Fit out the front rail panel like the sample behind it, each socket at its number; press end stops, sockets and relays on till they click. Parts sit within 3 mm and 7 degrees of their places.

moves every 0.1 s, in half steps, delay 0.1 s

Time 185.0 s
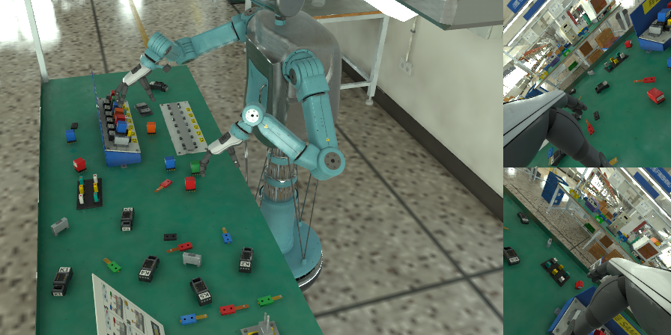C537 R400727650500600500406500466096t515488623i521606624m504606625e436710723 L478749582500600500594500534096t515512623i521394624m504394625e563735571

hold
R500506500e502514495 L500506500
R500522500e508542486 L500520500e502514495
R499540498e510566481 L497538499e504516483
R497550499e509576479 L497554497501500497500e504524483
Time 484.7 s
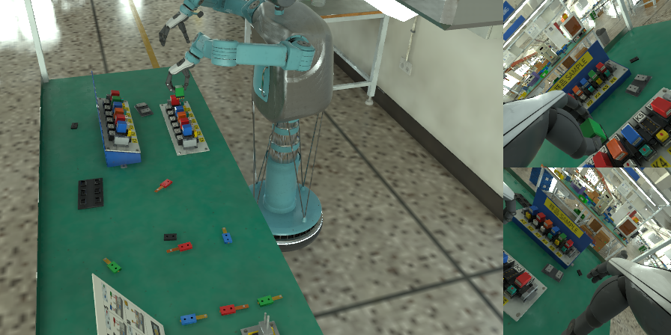C537 R417733801500600500405500470096t515489623i521604624m504605625e469710872 L426756736501600500596499529031t515475624i521430625m504429625e476690680

L475576586501500502500e483612579
L484582559501498502500e496612559
L489578534e508596538
L494564513e511574517
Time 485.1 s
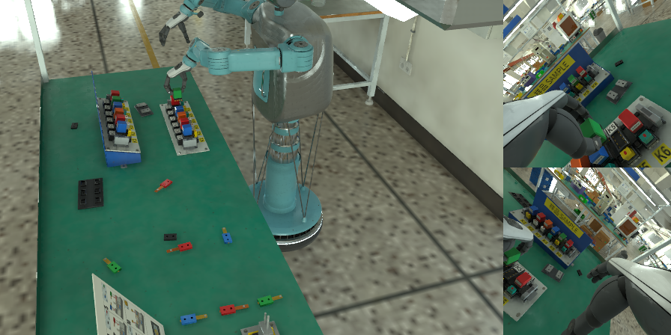C537 R417733802500600500405500470096t515489623i521604624m504605625e469710872 L422772752501600500595499530031t515475624i521430625m504429625e474712694

L498546501e510554505
L499524498t501481495i500514496m501506499e507532497
L499508498e504512499
Le500502500
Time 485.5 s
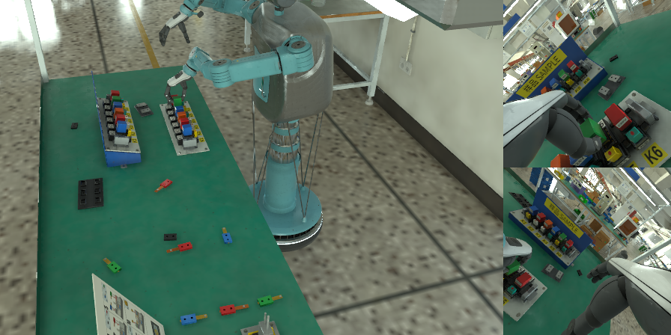C537 R417733801500600500405500470096t515489623i521604624m504605625e469710872 L422780753500600500596500530031t515475624i521430625m504429625e476720694

hold
hold
L497502499500498500500t502477493i499516496m500507498
L498508501497494499500t502476492i499516495m500508497
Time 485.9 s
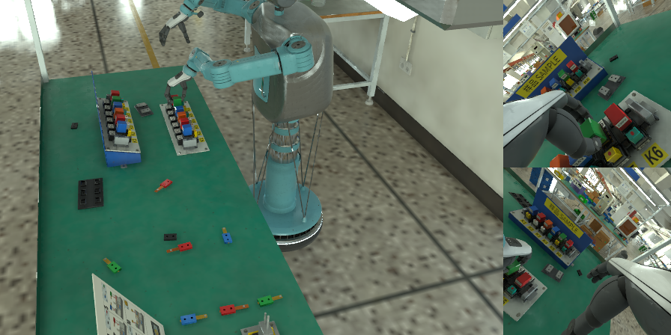C537 R417733801500600500405500470096t515489623i521604624m504605625e469710872 L421780753500600500595500530031t515475624i522430625m504429625e476720694

L498514501497494499500
L499518503
L498518501
L500516500
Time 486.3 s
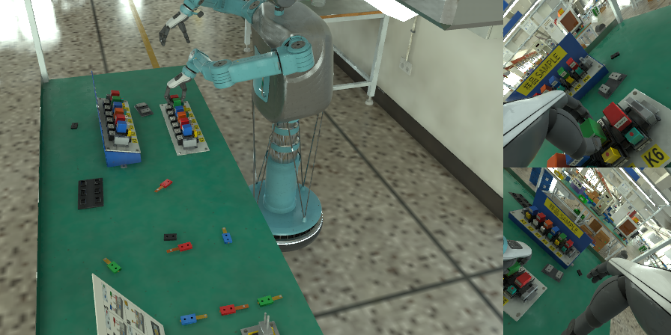C537 R417733802500600500405500470096t515489623i521604624m504605625e469710872 L421783753501600499595500533030t515475624i521430625m504429625e476721697

L500514500
L500512500
L499514498
L501518497
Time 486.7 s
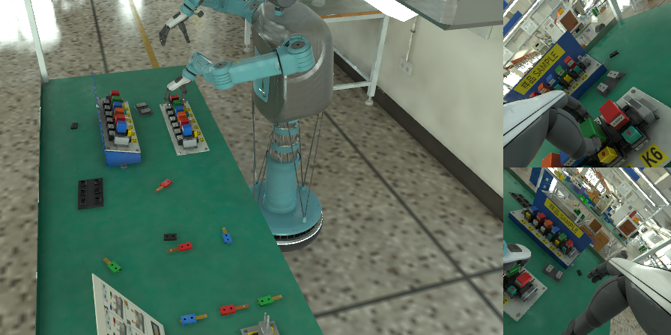C537 R417733801500600500405500470096t515489623i521604624m504605625e469710872 L421785753500600499595500533030t514475624i521431625m504430625e477723697

L501522497
L501524497
hold
L502522499
